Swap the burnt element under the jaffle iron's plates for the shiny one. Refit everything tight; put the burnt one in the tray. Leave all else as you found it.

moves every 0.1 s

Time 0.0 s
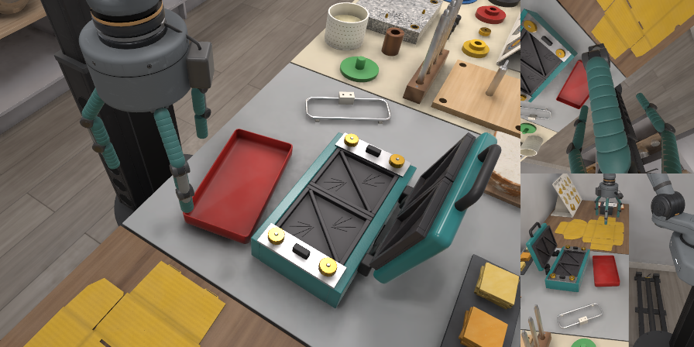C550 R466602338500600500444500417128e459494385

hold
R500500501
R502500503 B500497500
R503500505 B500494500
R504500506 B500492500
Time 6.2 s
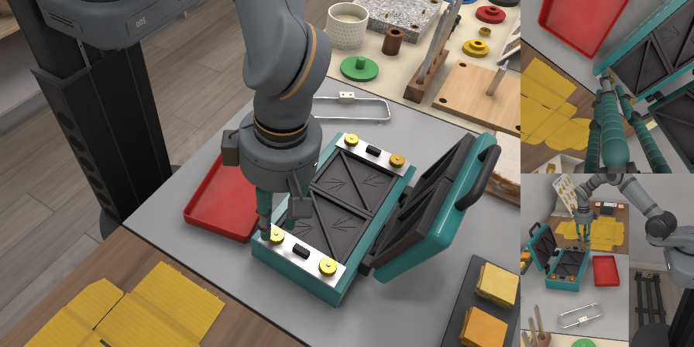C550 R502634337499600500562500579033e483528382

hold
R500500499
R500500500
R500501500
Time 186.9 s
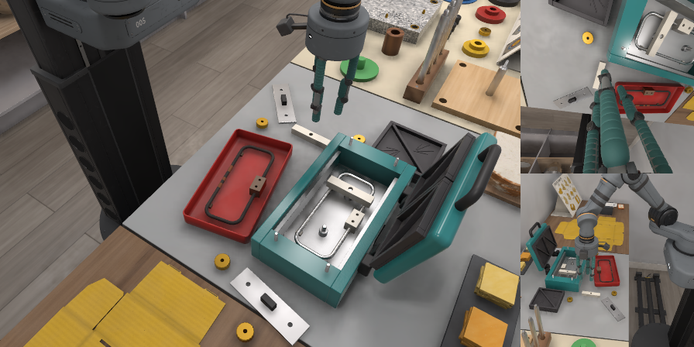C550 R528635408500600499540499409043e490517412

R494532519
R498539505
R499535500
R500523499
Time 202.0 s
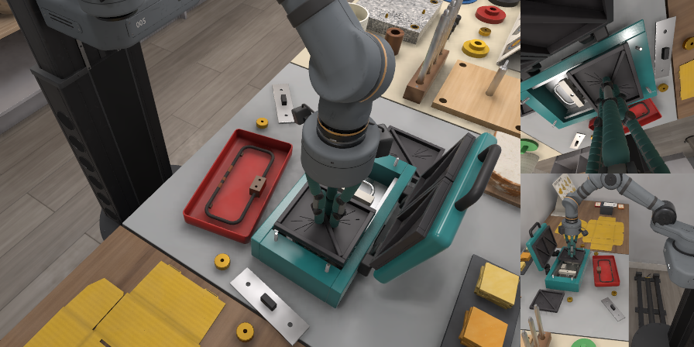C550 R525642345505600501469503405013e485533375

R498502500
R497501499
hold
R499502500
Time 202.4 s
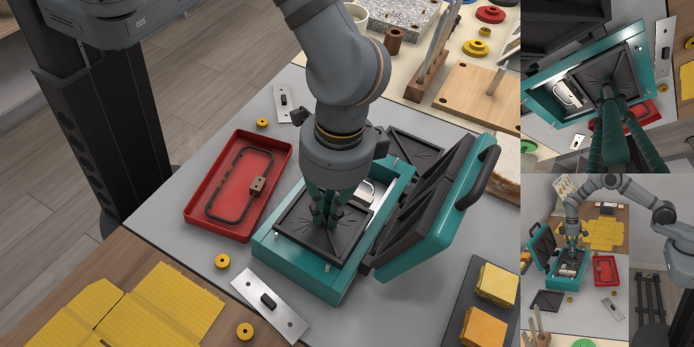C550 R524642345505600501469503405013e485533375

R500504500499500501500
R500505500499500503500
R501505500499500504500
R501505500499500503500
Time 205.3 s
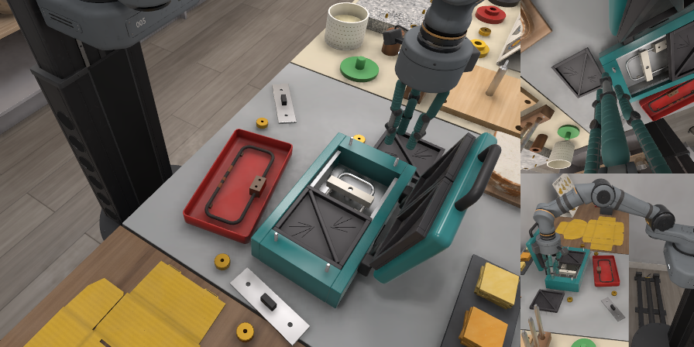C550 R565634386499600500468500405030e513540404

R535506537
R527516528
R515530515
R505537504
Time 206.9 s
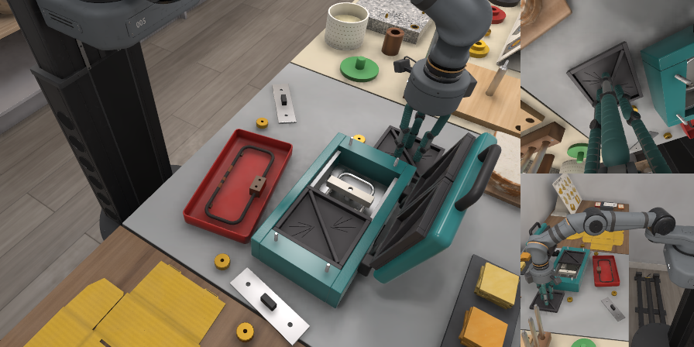C550 R577658398500600500467500406030e525562412

hold
hold
R500500500500500500477
hold
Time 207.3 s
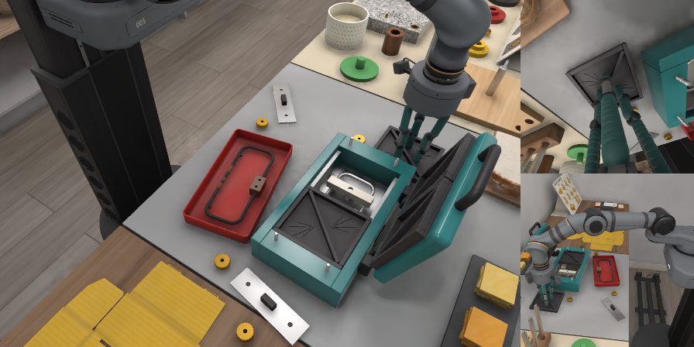C550 R577659398500600500467500406030e525562412

hold
hold
hold
hold
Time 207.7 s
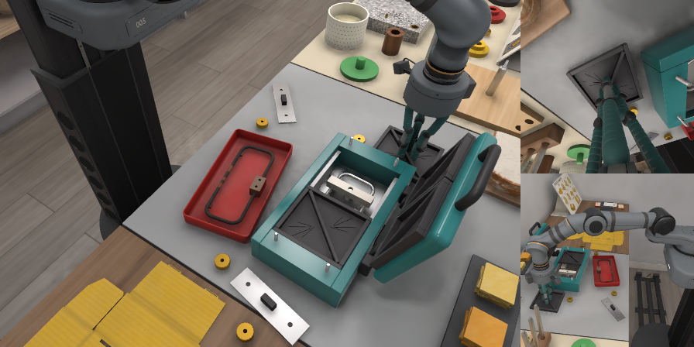C550 R577659398500600500467500406014e525562412

hold
hold
hold
hold
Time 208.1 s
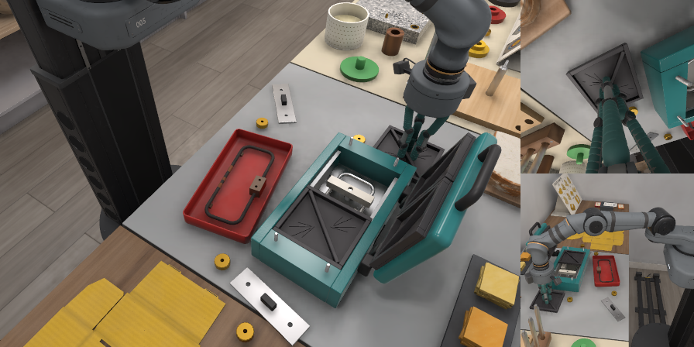C550 R577659398500600500467500406013e525562412

hold
hold
R500488500
R500474500
R500459500
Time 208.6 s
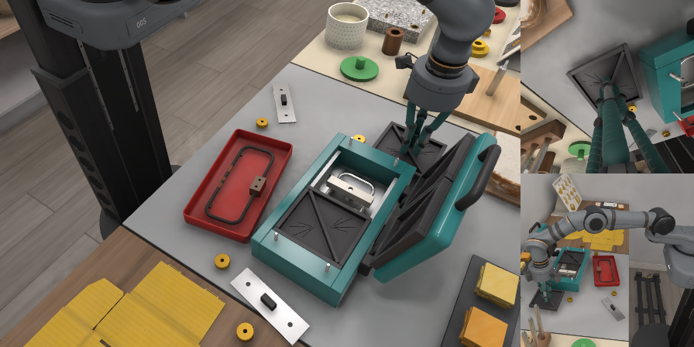C550 R577654397500600500467500406013e524558412

R498452500
R493452496
R486459489
R475476478500499500500e479472483
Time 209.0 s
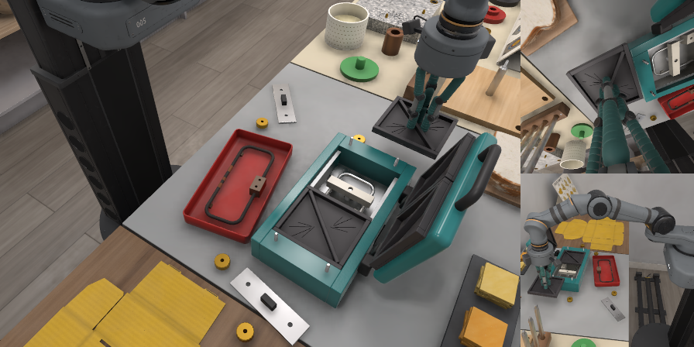C550 R574634396500600499467499406013e520544411

R466492470499499500500e473477477
R461499466499500500500
R460499466499500500500
R461499468499500501500
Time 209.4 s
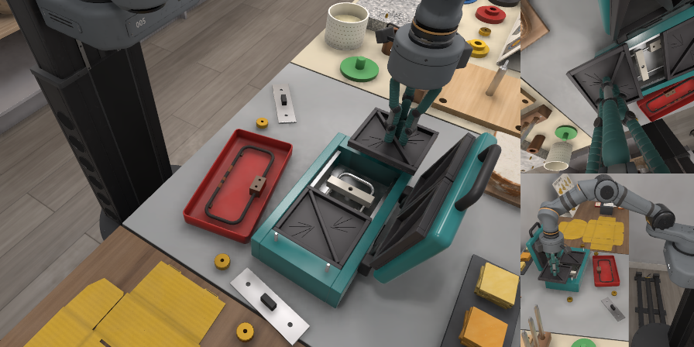C550 R558633382501600497468498405013e507534401

R462500468498500501500
R468504472
R474509478499500501500
R485515488
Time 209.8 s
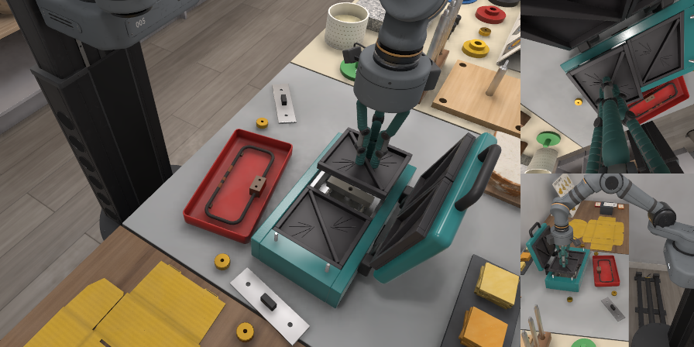C550 R544635370501600495468496405013e498530394

R494518495
R499512499
hold
hold
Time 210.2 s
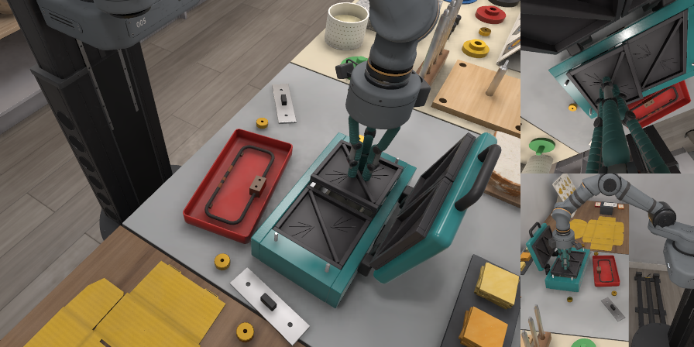C550 R542640369500600495468495405013e499532392

hold
R500501500499500499500
R500503500499499498500
R499504501
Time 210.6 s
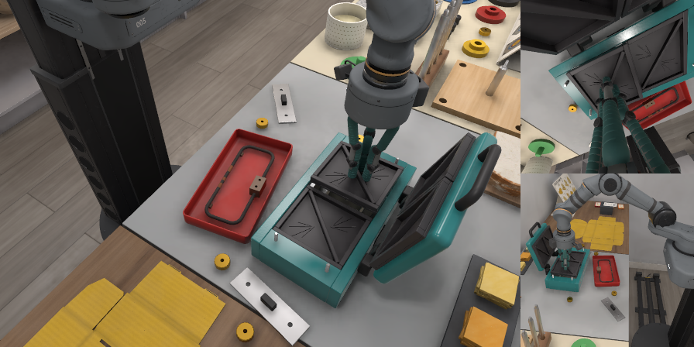C550 R542641369501600494469495405013e498532392

R499504501500500500500
R500503502
R500500503
R500500502
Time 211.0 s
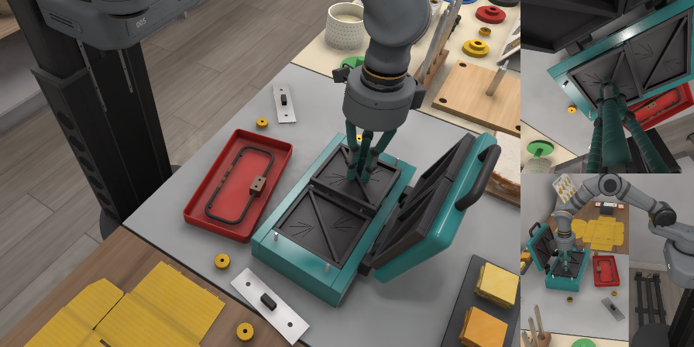C550 R542642369501600494469495405013e498533393

R500501500
R500503500502500500500
R500505500503500500500
R500505499504500501500
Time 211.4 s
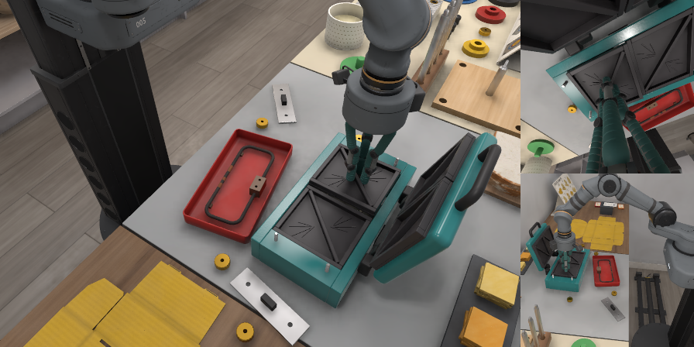C550 R542644369502600497469497405013e499534391

R500505499503500501500
R501505499
R500504500
hold
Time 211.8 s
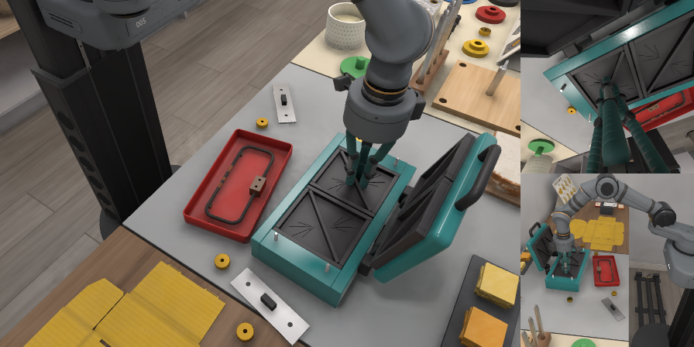C550 R542646369500600499469500405013e500537390

hold
R500501500500500500514
hold
hold
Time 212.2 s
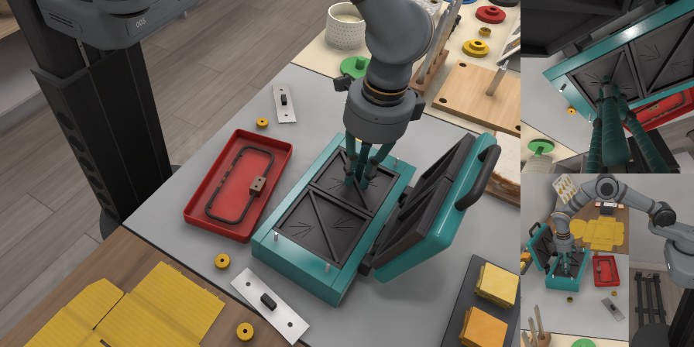C550 R542646369500600500469500405020e500537390

hold
hold
hold
R500494500
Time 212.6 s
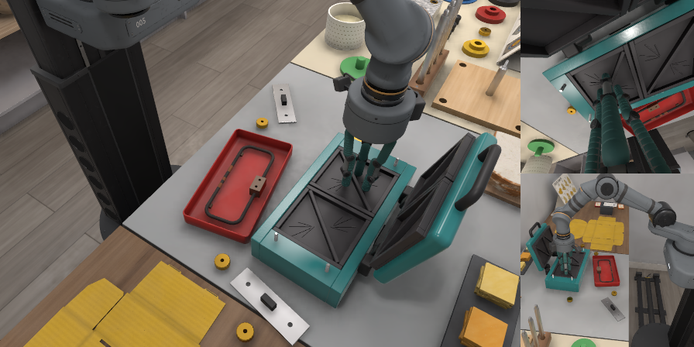C550 R542646369500600500469500405027e500537390

R500485500500501500500
R497476505500503500500
R493471514500507500500
R488475527500510500500
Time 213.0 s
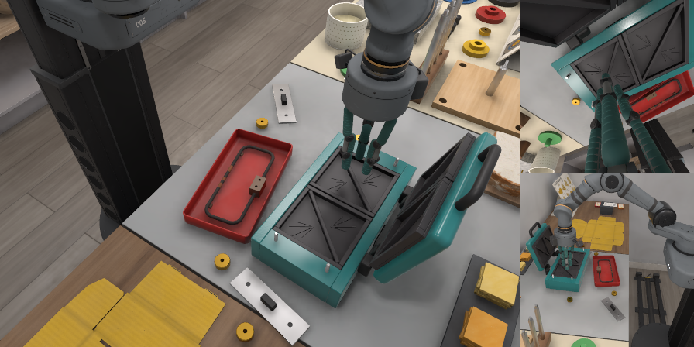C550 R541636373501600499462500408027e497530392

R482487541501510500500
R479497549501510501503
R478501550501510501500
R478501550500510501500
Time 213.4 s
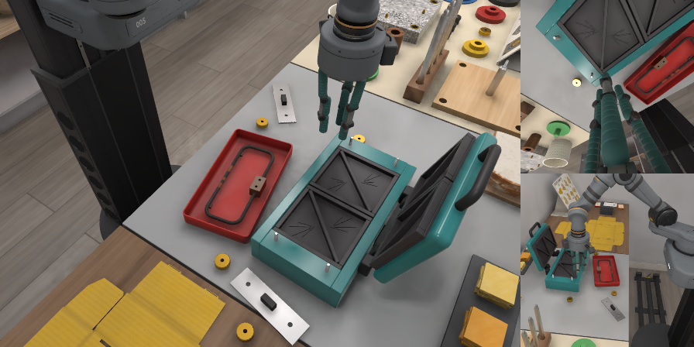C550 R532634394501600499448500414030e491520403

R477500550500510501500
R478500551501510501500e489490526
R478500550501510501500
R478500549501510501500
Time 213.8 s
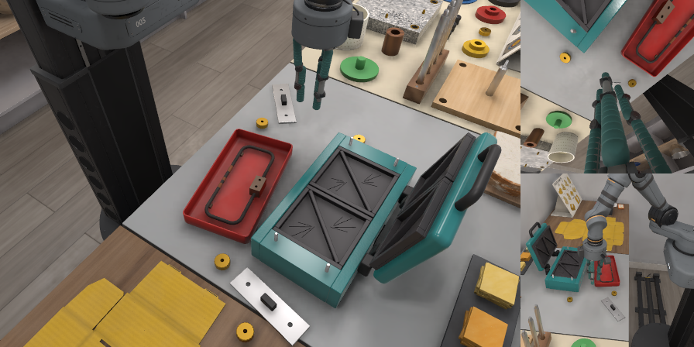C550 R523634416501600499436500423030e487514415

R479500550501510501503
R479502550501510501500
R478504549501510501500
R483514538501511500500
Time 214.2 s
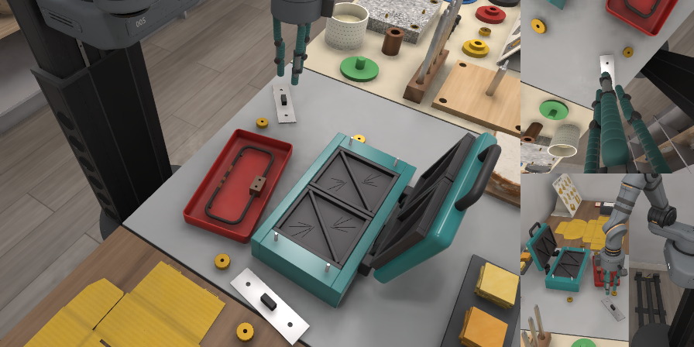C550 R514635437500600499425500433033e484511428

R490530521501510500500
R497538507501509501500
R500535501501507501500
R500524500501504500500
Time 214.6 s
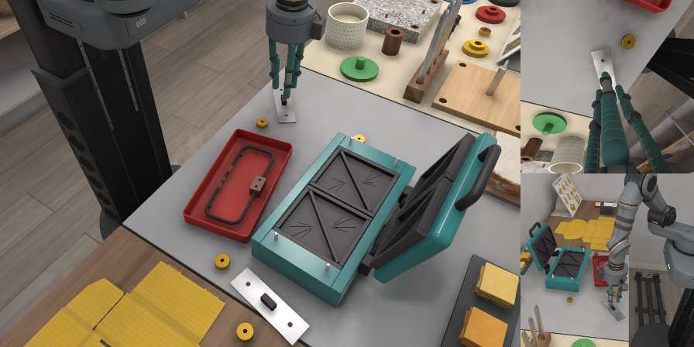C550 R513650441499600500418499443033e492520435

R500510500500502499500
hold
hold
hold
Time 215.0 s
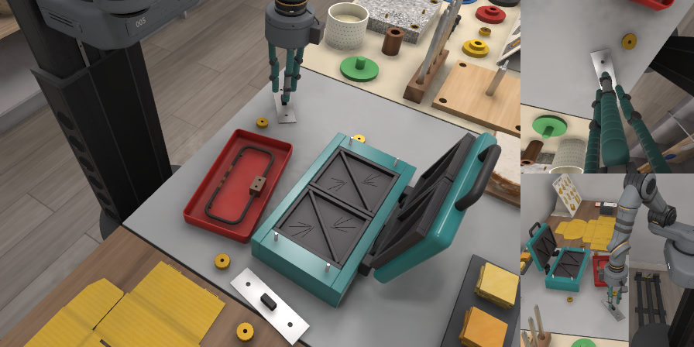C550 R513651441500600500417500444033e494522435

R500508499
R499515499500499500500
R499516500
R500513500
